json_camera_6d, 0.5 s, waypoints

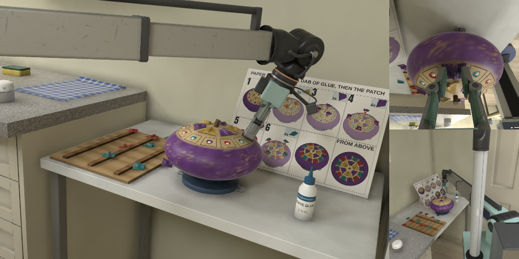R 141 3 931, -45 82 34, -22 27 -94, 24. Base. Camera 1215, 8 -95 -29
{"arm": {"position": [0.141, 0.003, 0.931], "rotation": [0.864, 0.500, -0.061, -0.222, 0.270, -0.937], "gripper": 0.024}, "base": [0.000, 0.000, 0.000]}

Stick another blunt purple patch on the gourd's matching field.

{"arm": {"position": [0.076, -0.069, 0.941], "rotation": [0.922, 0.364, -0.134, -0.232, 0.243, -0.942], "gripper": 0.024}, "base": [0.000, 0.000, 0.000]}
